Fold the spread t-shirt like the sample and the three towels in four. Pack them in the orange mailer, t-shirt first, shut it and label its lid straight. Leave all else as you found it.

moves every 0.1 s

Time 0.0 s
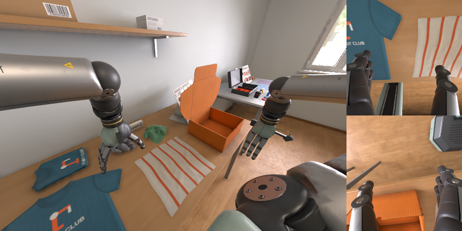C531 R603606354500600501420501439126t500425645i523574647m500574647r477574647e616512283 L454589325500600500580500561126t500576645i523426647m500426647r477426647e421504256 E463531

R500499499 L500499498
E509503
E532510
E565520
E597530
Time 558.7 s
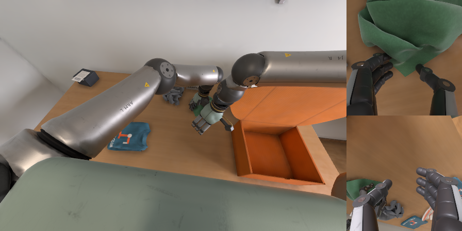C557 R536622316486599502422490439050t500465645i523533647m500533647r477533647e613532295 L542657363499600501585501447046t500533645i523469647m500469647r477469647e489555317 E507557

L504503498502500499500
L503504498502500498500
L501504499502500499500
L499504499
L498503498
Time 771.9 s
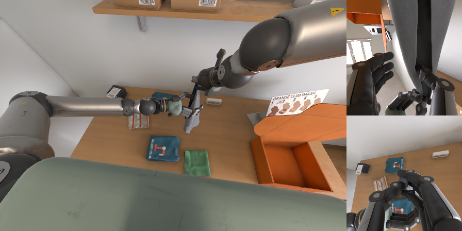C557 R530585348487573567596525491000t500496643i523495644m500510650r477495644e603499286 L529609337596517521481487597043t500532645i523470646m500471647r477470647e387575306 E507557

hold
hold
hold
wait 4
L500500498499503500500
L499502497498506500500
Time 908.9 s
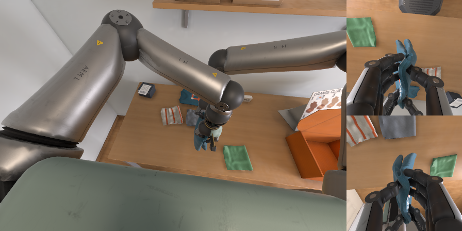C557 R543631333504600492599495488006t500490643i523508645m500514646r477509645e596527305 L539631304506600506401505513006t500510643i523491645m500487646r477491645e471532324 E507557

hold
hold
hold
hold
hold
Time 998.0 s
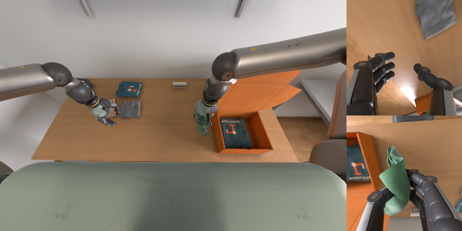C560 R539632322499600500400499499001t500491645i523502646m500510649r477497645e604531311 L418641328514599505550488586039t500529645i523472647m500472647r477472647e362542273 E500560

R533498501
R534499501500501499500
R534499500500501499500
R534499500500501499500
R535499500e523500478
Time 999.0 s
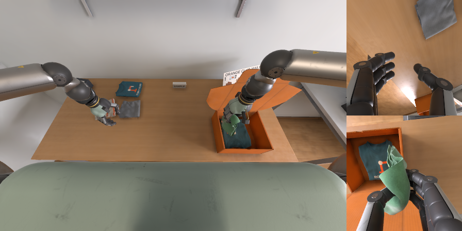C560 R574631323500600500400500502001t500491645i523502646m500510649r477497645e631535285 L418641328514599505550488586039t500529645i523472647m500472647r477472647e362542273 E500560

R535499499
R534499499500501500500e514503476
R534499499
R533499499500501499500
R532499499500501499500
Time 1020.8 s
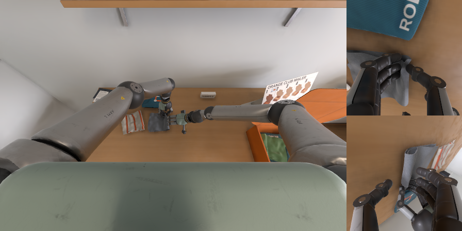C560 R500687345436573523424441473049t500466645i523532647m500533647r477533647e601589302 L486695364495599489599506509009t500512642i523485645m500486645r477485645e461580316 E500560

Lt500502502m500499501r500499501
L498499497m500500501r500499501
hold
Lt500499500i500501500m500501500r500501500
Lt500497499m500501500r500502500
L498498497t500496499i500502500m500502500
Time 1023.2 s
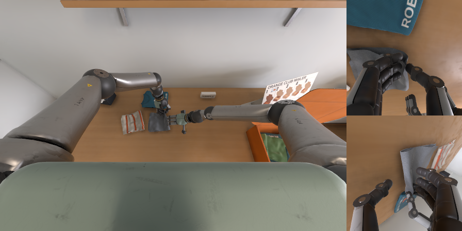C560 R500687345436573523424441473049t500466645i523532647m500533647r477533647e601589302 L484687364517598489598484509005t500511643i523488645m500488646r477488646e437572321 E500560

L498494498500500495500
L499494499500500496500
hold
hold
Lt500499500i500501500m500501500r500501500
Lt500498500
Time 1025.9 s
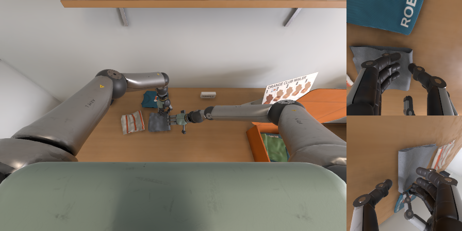C560 R500687345436573523424441473049t500466645i523532647m500533647r477533647e601589302 L486688364503599489600498508016t500518645i523484647m500484647r477484647e447572321 E500560

L500502498500500503500t500504500i500496500m500496500r500496500
L500502498500500503500t500501500i500499500m500499500r500499500
L499503498500500504500t500504500i500496500m500496500r500496500
L500503498500500504500t500501500i500499500m500499500r500499500
L500503498t500504500i500496500m500496500r500496500
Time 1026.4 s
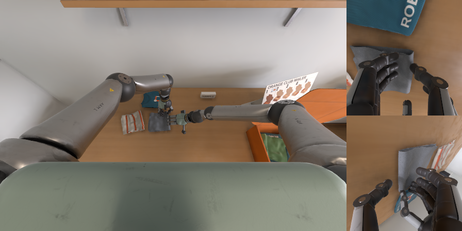C560 R500687345436573523424441473049t500466645i523532647m500533647r477533647e601589302 L486690364497599489600504508022t500521645i523480647m500481647r477481647e454575319 E500560

L499503498t500501500i500499500m500499500r500499500
L498505498t500504500i500497500m500496500r500496500
L498507498t500501500i500499500m500499500r500500499
L498508498500500499500t500504500i500497500m500496500r500497500
L498507498t500501500i500499500m500500499r500499500
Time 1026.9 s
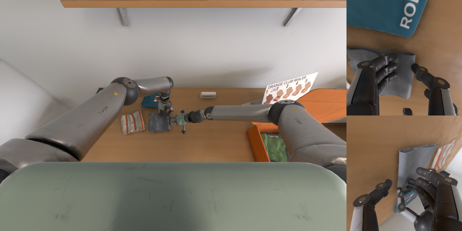C560 R500687345436573523424441473049t500466645i523532647m500533647r477533647e601589302 L486693364497599489600503509028t500523645i523478646m500478647r477478646e457578318 E500560

L497505498t500505499i500495500m500497499r500496500
L497504497t500501499i500498500m500499500r500499500
L496502497t500505500i500493501m500495501r500496500
L495501497t500502500i500494501m500497501r500499500
L494501498i500493502m500496501r500498500
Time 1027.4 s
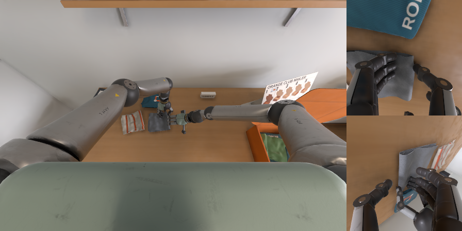C560 R500687345435573523424441473049t500466645i523532647m500533647r477533647e601589302 L485695364497599489600503508034t500527645i523477645m500476646r477474647e457579317 E500560

L494501498t500498500i500498501m500500501r500502500
L494501497m500501500
L494501497t500493498i500501500m500503499r500504499
L495501497500500500500t500490497i500503500m500504499r500505499
L495501497t500490497i500503500m500504499r500505499
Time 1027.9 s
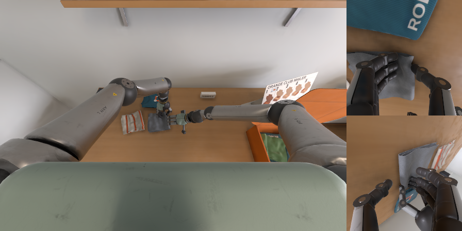C560 R500687345436573523424441473049t500466645i523532647m500533647r477533647e601589302 L483695364497599489600504508024t500521643i523479645m500479645r477478646e455579318 E500560

L495500497
L496500497t500495499i500502500m500503500r500504499
L496500497500499499500t500496500
L496499497500499498500i500501501m500503500r500503500
L495499498t500497500i500502501
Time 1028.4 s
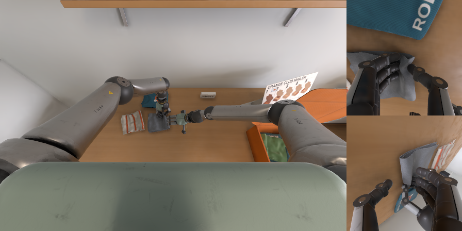C560 R500687345436573523424441473049t500466645i523532647m500533647r477533647e601589302 L481695363499599489600502509014t500515642i523483645m500484645r477483645e451578318 E500560

L495499498500500499500t500497499m500503500r500503500
L496499498500500499500t500496499i500502501m500503500
L497499498500500499500r500503499
Lm500502500r500502500
Lt500497500i500501500m500502500r500502500
Lr500502500
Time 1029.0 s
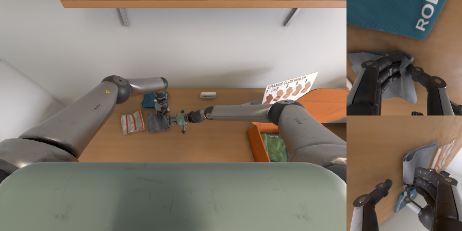C560 R500687345436573523424441473049t500466645i523532647m500533647r477533647e601589302 L480695363500599490600501509007t500512642i523486645m500487645r477487645e449577319 E500560

Lt500497500i500502500m500502500
Lt500497499m500502500r500502500
Lt500497499i500502500m500502500r500502500
L499499498t500497499i500502500m500502500
Li500502500m500502500r500502500
Li500502500
L499499498t500497500i500502500m500503500
Lr500501500
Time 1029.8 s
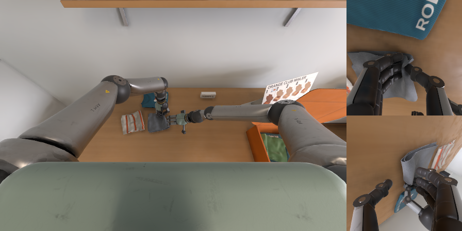C560 R500687345436573523424441473049t500466645i523532647m500533647r477533647e601589302 L480694363500599489600501509003t500509643i523489645m500489646r477490645e449577319 E500560

Li500502500r500501500
Lt500496499i500503500m500503499r500502500
Lm500504499
Lr500502500
Lt500495498i500503499
L499499498r500502499
L499498498500500498500
L499496499500500496500
L499494499500500495500m500505499r500501500
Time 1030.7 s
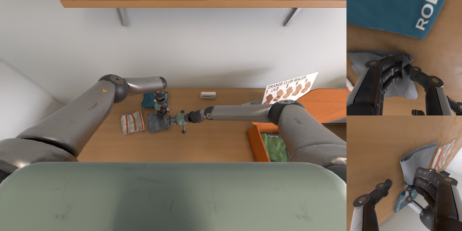C560 R500687345435573523424441473049t500466645i523532647m500533647r477533647e601589302 L480694363502599489600499509001t500508643i523492645m500490646r477493645e446576319 E500560

L499492499500500494500
L499491498500500493500
L499490499500500493500r500501500
L500489499500500492500t500495498i500501500
L500490499500500492500
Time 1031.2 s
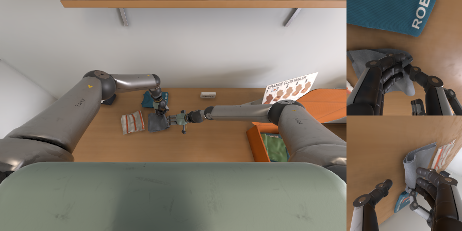C560 R500687345436573523424441473049t500466645i523532647m500533647r477533647e601589302 L481689363515598489599486509000t500508643i523493645m500490647r477493645e435573320 E500560

L500491499500500492500r500501500
L500492499500500493500i500501500
L500493499500500495500
L499495499500500497500m500506498
L500497499500500498500
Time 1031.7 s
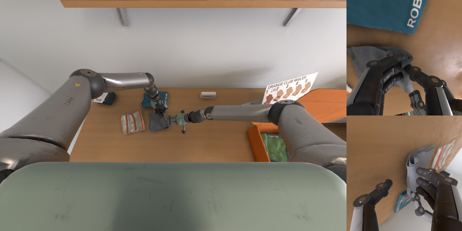C560 R500687345436573523424441473049t500466645i523532647m500533647r477533647e601589302 L481686364525596489597476509000t500508643i523493645m500490647r477494645e428571320 E500560

L500498499
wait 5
L500499499
hold
hold
hold
R498500499499501501500t500499500i500501500r500501500
R496501500498502501500m500501500
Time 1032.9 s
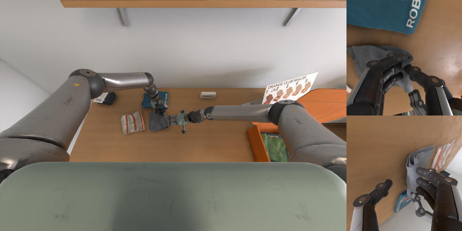C560 R499687345435573523424440474049t500466645i523533647m500533647r477533647e601589302 L481685364526596489596475509000t500508643i523493645m500490647r477494645e427571320 E500560

R494502501497502502500
R493503501496502503500t500499500
R491503500495503503500t500498500i500501500m500501500r500501500
R490502501495504503500
R490502501495504503500i500502500m500501500r500502500
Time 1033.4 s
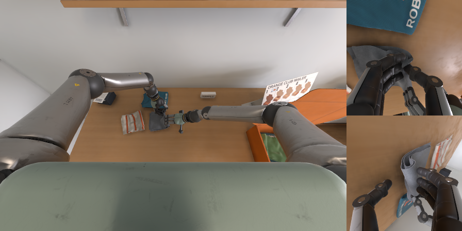C560 R495689346433571521426435483051t500465645i523534647m500534647r477534647e597592302 L481685364526596489596475509000t500508643i523493645m500490647r477494645e427571320 E500560

R491501500496504503500m500501500r500501500
R490500500e490502504
R488500500
R487499499500500499500
R487499498
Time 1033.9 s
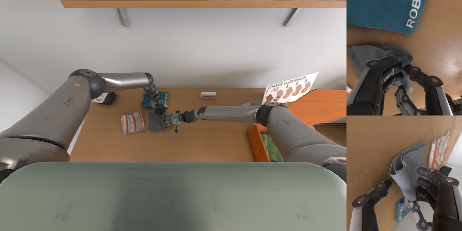C560 R489690346432570521427433488053t500464645i523535647m500534647r477534647e593594303 L481686364526596489596475509000t500508643i523493645m500490647r477494645e427572320 E500560

R488499499500500499500
R488500498500500499500
R489499498
R491499498501500499500i500499500
R493499499501500498500
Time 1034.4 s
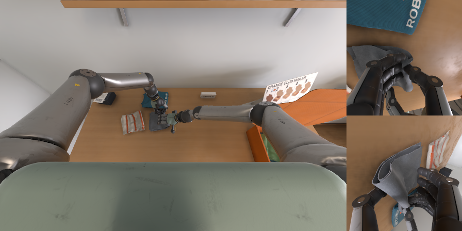C560 R483690346433571521426434488053t500464645i523535647m500534647r477534647e588595305 L481686364526596489596475509000t500508643i523493645m500490647r477494645e427572320 E500560

R496500499501500496500t500502500i500498500m500498500r500498500
R498500499501500494500t500503500m500499500
R497501498501500492500t500506499i500497500m500497500r500497500
R498502498501500490500t500503500i500497500m500497500r500497500
R498502499502499490500i500498500m500498500r500498500
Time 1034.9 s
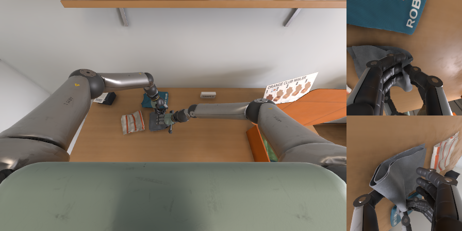C560 R482691346442579522418444487047t500468645i523532647m500532647r477532647e583593307 L481686364526596489596475509000t500508643i523493645m500490647r477494645e427572320 E500560

R498502499502499491500t500505499i500496499m500496499r500496499
R500502499501500492500t500503500i500497500m500497500r500497500
R500501498501500494500t500501500i500499500m500499500r500499500
R500501499501500496500t500504500i500497500m500498500r500498500
Rt500501500m500498500r500498500
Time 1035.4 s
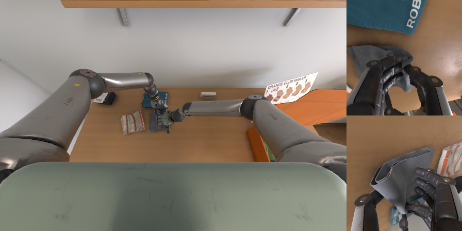C560 R481692346453585524412455485041t500470645i523529647m500529647r477529647e578592310 L481686364526596489596475509000t500508643i523493645m500490647r477494645e428572320 E500560

R500499500500500499500t500503500
Rt500507498i500496499m500496499r500496499
R500499499t500500501i500499500m500499500r500499500
Rt500499500
Rt500497501
Ri500501500
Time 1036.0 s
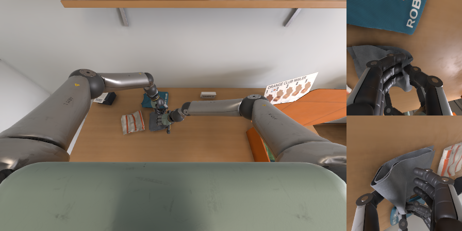C560 R481692346453585524412456485036t500473645i523526647m500527646r477526646e578592310 L481686364526596489596475509000t500508643i523493645m500490647r477494645e428572320 E500560

hold
R501499499500500501500
R501499499500499503500
R501498499499499505500m500499500
R502498500498499507500i500499500e506500498
R502498500498499508500r500499500
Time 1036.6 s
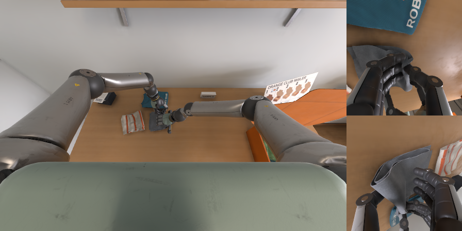C560 R482692346447582521415450485036t500472645i523527646m500526646r477527646e580592309 L481686364526596489596475509000t500508643i523493645m500490647r477494645e428572320 E500560

R503497500498499509500
R502497499498499510500t500501500i500499500
R502497499498499510500
R503497499498498510500t500502500
R503498500497498510500t500505499i500498500m500498500r500498500
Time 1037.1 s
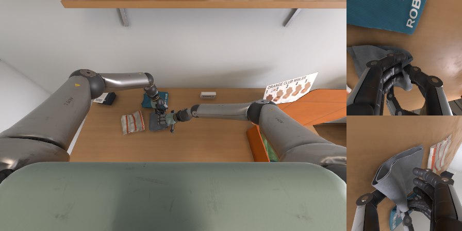C560 R482691346433573517426435485035t500473645i523526646m500526646r477526646e586595306 L481686364526596489596475509000t500508643i523493645m500490647r477494645e428572320 E500560

R503498500497499510500t500501500i500499500m500499500r500499500
R501497500498499510500m500499500
R502498499498499509500m500499500
R502498499498499508500
R502498500498499507500
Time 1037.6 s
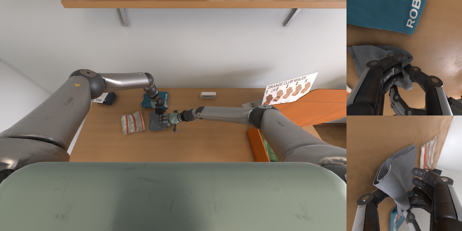C560 R483690346421561512438422487032t500474645i523524646m500524646r477525646e589598302 L481686364526596489596475509000t500508643i523493645m500490647r477494645e428572320 E500560

R501498500499499506500
R500498499500499504500t500502500i500497500m500498500r500497500
R501500499t500503499i500499500m500499500r500499500 Lr500501500
Rt500501500
R500501499t500504500i500497500m500497500r500497500 Li500501500
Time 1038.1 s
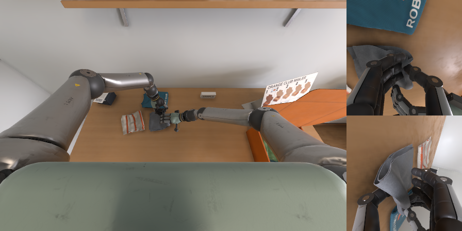C560 R484690347418556511443419487029t500476645i523523646m500523646r477523646e589599301 L481686364526596489596475509000t500508643i523493645m500490647r477494645e428572320 E500560

R500501499t500504500i500496500m500496500r500495500
R501500499t500504500i500496500m500496500
R501500499t500504500i500496500m500496500r500495500
R501501499t500504500i500496500m500496500r500495500 Lt500495498
R501501499t500504500i500496500m500496500
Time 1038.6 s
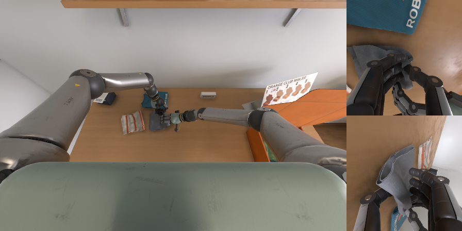C560 R484690347418556510443419487020t500481645i523518646m500518646r477517646e588600301 L481686364526596489596475509000t500508643i523494645m500490647r477494645e428572320 E500560

Rt500504500i500496500m500496500r500495500
R501501499t500504500i500496500m500496500r500495500
Rt500504500i500496500m500496500
R501501500t500504500i500496500m500496500r500495500
R501500500t500504500i500495500m500496500r500495500
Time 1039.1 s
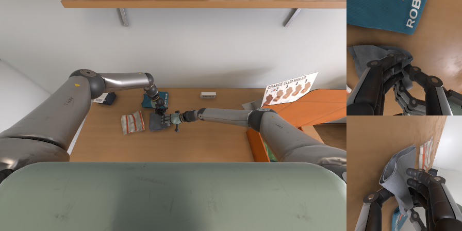C560 R485691347418556510443419487009t500486645i523512646m500512646r477511647e588600301 L481686364526596489596475509000t500508643i523494645m500490647r477494645e428572320 E500560

R501500499t500504500m500496500r500495500
R501499499t500504500i500495500m500496500r500495500
Rt500504500i500495500m500496500r500495500
R500498499t500504500i500495500m500495500r500495500
Rt500505500i500495500m500495500r500494500
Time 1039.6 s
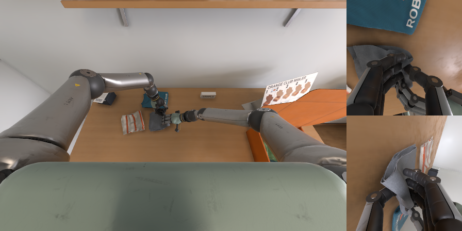C560 R485691347418556510443419487002t500489645i523506647m500509647r477504647e588600301 L481686364526596489596475509000t500508643i523494645m500490647r477494645e428572320 E500560

R500498499t500506500i500495500m500494500
Rt500502499i500495500m500493499
Rt500506498i500498499m500495498r500497499 Lr500501499
Rt500511495i500496498m500492496r500495497
Rt500515493i500495497m500491495r500493496
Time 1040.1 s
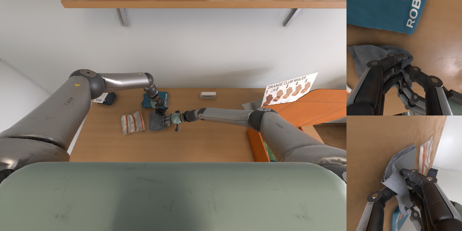C560 R485691347418556511443419487001t500490646i523501646m500508648r477501647e589600301 L481686364526596489596475509000t500508643i523494645m500490647r477495645e428572320 E500560

Rt500515493m500490496
hold
Rr500495498
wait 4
Lt500496499
Lt500499500i500498500m500503499r500497501
Lt500506502i500494501m500498500r500493502
Lt500508502i500492502m500496500r500491502
L499499499t500509502m500496500
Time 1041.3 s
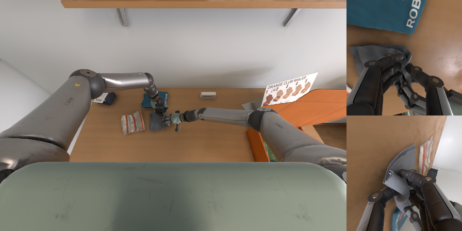C560 R485691347418556510443419487000t500492646i523498645m500510648r477497645e589600301 L481686364526596489596475509007t500512644i523488646m500488647r477488646e428572320 E500560

Lt500506501i500496501
Lt500503500
hold
Lt500503500i500497500m500497500r500497500
hold
L500499499
hold
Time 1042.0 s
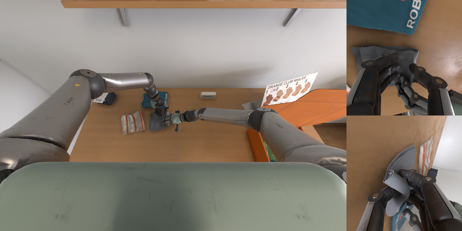C560 R485691347418556510443419487000t500492645i523498645m500510649r477496645e589600301 L481686364526596489596475509018t500519645i523483647m500483647r477483647e428572320 E500560

L499499499t500503500i500497500m500497500r500497500
Lr500497500
L498497502
L498495506t500504500i500496500m500496500r500496500
L498492510t500502500i500498500m500498500r500498500
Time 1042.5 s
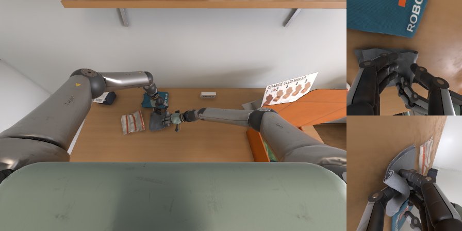C560 R485691347418556511443419487000t500492645i523498645m500510649r477496645e589600301 L481685366526596489596475509025t500522645i523479647m500479647r477479647e428571320 E500560

L496488514t500505500i500495500m500495500r500495500
L493485513t500502500i500498500m500498500r500498500
L491484507t500504500i500496500m500496500r500496500
L488485501t500502500i500499500m500499500r500499500
L486484499t500503500i500497500m500497500r500497500
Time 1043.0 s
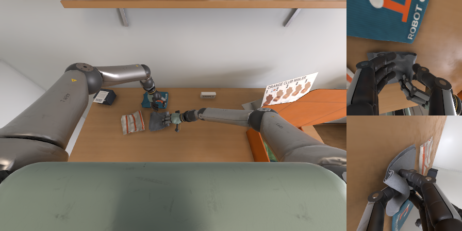C560 R485691347418556510443419487000t500492645i523498645m500510649r477496645e588600301 L477678371526596490596475509033t500526645i523476647m500475647r477475647e428567321 E500560

L484484497
L483484497t500502500
L482484496t500502500i500498500m500498500r500498500
L483485495e483494496
L485487494
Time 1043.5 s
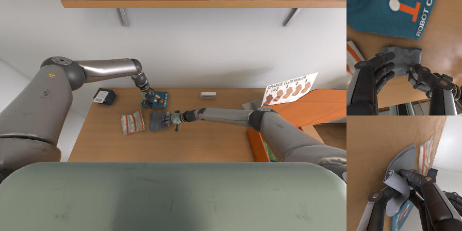C560 R485691347418556510443419487000t500492645i523498645m500510649r477496645e589600301 L467669370526596490596475509038t500529645i523473647m500473647r477473647e417561320 E500560

L488490494
L492493496
L497497497
hold
hold
